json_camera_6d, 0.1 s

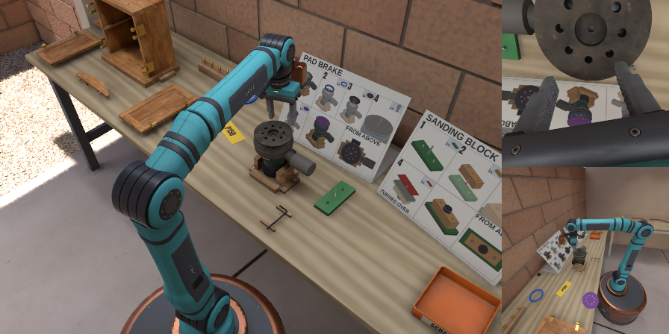R 96 -154 1341, 12 74 67, -87 -25 43, 62. Base. Camera 1084, -5 -70 -71
{"arm": {"position": [0.096, -0.154, 1.341], "rotation": [-0.480, 0.629, -0.611, -0.870, -0.250, 0.426], "gripper": 0.062}, "base": [0.000, 0.000, 0.000]}

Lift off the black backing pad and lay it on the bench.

{"arm": {"position": [0.103, -0.123, 1.320], "rotation": [-0.271, 0.696, -0.665, -0.961, -0.153, 0.231], "gripper": 0.062}, "base": [0.000, 0.000, 0.000]}
